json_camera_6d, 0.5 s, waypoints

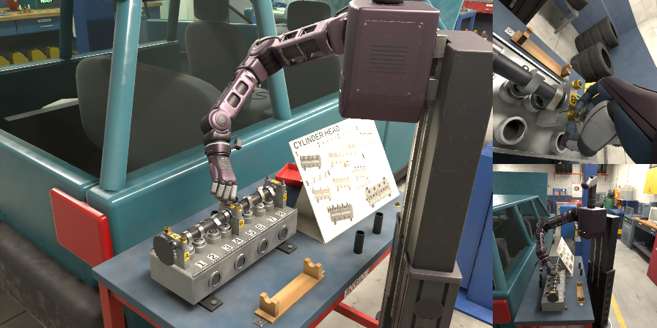R -64 98 1208, -25 92 29, 49 38 -79, 8, tips 15 25 90, 15 54 92, 5 37 62, -8 34 55, -18 33 50. Base. Camera 1559, 2 -91 -41
{"arm": {"position": [-0.064, 0.098, 1.208], "rotation": [0.837, 0.053, 0.545, 0.489, 0.378, -0.786], "gripper": 0.008, "thumb": [0.015, 0.025, 0.090], "index": [0.015, 0.054, 0.092], "middle": [0.005, 0.037, 0.062], "ring": [-0.008, 0.034, 0.055], "little": [-0.018, 0.033, 0.050]}, "base": [0.000, 0.000, 0.000]}

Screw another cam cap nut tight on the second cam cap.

{"arm": {"position": [-0.061, 0.099, 1.206], "rotation": [0.325, -0.352, 0.878, 0.945, 0.153, -0.288], "gripper": 0.008, "thumb": [0.015, 0.025, 0.090], "index": [0.015, 0.054, 0.092], "middle": [0.005, 0.037, 0.061], "ring": [-0.008, 0.034, 0.055], "little": [-0.018, 0.033, 0.049]}, "base": [0.000, 0.000, 0.000]}
